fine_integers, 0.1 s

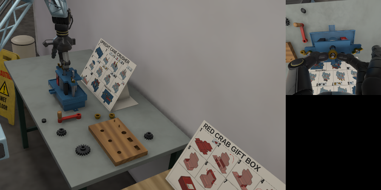R 595 557 216, 0 0 -100, 12 99 0, 23, tips 0 -26 158, 30 118 163, 0 20 161, -30 118 163. Base. Camera 86 -879 973, 51 69 -52, 83 -54 10
59465,55684,21559,1822,31316,43,2258,0,-2575,15806,3035,11790,16255,0,2012,16098,-3034,11751,16251,0,0,0

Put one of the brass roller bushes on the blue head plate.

59469,55615,20928,1822,31313,50,761,0,-1597,15296,3034,11825,16227,0,520,15365,-3034,11760,16241,12,3,0
